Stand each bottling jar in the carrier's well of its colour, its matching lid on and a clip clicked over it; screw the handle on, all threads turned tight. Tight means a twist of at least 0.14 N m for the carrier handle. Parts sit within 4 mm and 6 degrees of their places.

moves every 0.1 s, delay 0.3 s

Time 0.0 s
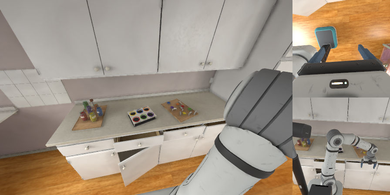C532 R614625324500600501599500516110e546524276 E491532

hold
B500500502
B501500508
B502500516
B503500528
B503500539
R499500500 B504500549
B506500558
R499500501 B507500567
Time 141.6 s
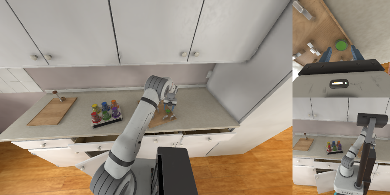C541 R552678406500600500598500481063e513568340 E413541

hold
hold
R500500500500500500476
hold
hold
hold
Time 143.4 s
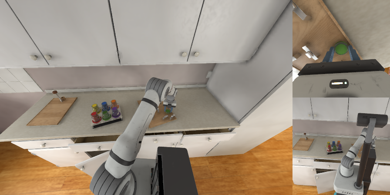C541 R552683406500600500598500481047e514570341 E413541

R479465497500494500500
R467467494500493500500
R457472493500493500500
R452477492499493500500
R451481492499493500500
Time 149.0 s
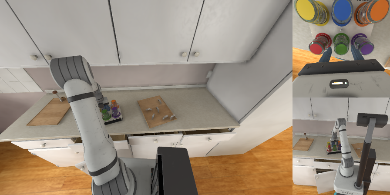C541 R412656384500600500590500543063e444538319 E413541

R537480509500503500500
R546489512500504500500
R549498512499504500500
R549505513499503500500
R549509513500503499500
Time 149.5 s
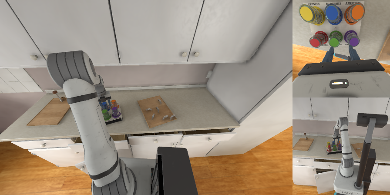C541 R427643388500600500592500538038e453533315 E413541

R549512513500504499500
R548514512500504500500
R547516513501503500500
R547516513501503499500
R547517512500503499500
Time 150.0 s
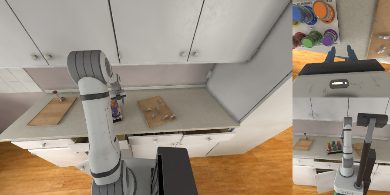C541 R451648394500600499594501533038e463535321 E413541

R546518512500504500500
R546519512500504500500
R546519512500503500500
R545521512500503499500
R544522512500504499500
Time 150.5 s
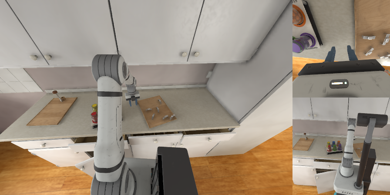C541 R477657401499600500596501526038e474541329 E413541

R539521511
R534519509501502500500
R524515507501502500500
R514510504500502499500
R505504502500501499500
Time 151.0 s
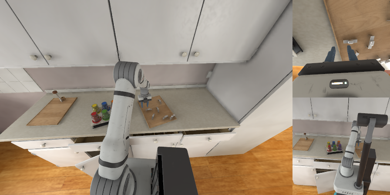C541 R502670408499600500598501521038e486551338 E413541

R501501500
hold
hold
R500506500
R500512500
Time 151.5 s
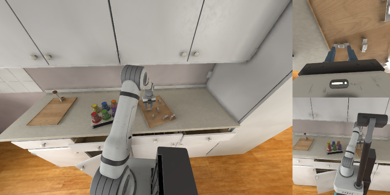C541 R506672409500600500598500519038e488554340 E413541

R500515500
R500513500
R500507499
hold
hold
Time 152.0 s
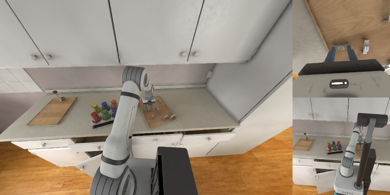C541 R506678409500600500598500519038e489557342 E413541

R500500500500500500475
hold
hold
hold
hold
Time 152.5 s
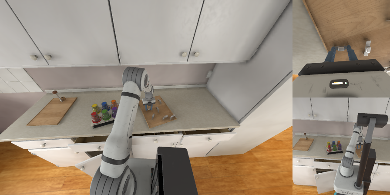C541 R506679409500600500598500519031e489557342 E413541

hold
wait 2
R500491500500500500490
R498481500
R488470498500499500500
R477463496500498500500
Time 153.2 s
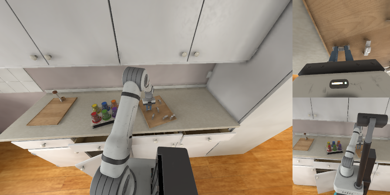C541 R506677409500600500598500519021e489556342 E413541

R465464495500498500500
R457469493500498500500
R453473493
R451476493499498500500
R450478492499498501500
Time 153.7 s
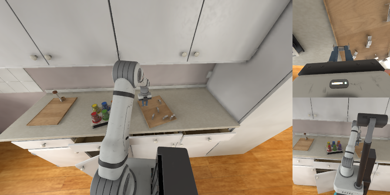C541 R489659406501600500598499522021e480545333 E413541

R449480492500498501500
R449481493500498500500
R448483493500498500500
R448485494500498501500
R448487494500498501500
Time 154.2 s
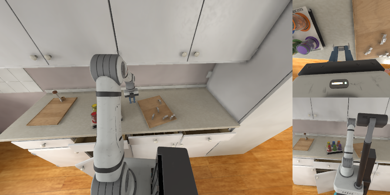C541 R462647402501600500597499526021e467538325 E413541

R447488495500498500500
R446490496500498500500
R445493497
R446496498500498501500
R446499499
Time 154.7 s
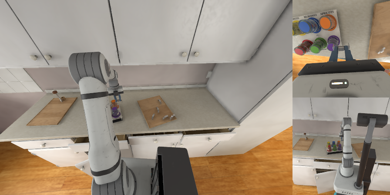C541 R435641399501600500596499529021e455536321 E413541

R445502500500498500500
R445506501500498500500
R447508502500498501500
R451510504
R457511505500499500500
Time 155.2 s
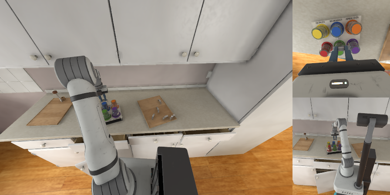C541 R405641398501600500595499532021e442541324 E413541

R469510504500499500500
R481507503
R493503501
R499501500
hold
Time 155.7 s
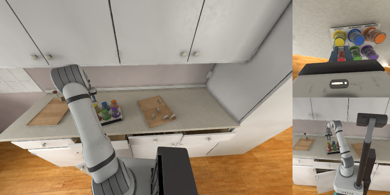C541 R385647400500600500594500534021e431550328 E413541

hold
R500499500500499500500
R500500500
R500505500
R500511499
R500514500
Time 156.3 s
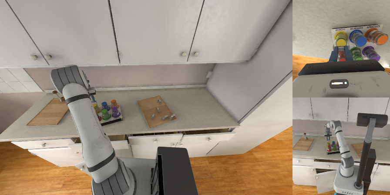C541 R385647400500600500594500535021e430550329 E413541

R500515500
R501516500
R500516500
R500514500
R500513500
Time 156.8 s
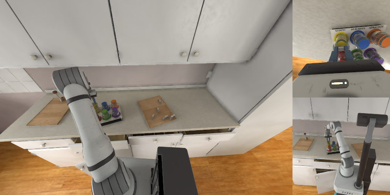C541 R385655400500600500594500535021e429553330 E413541

R500515500
R500518500
R500519499
R500518499
R500511499
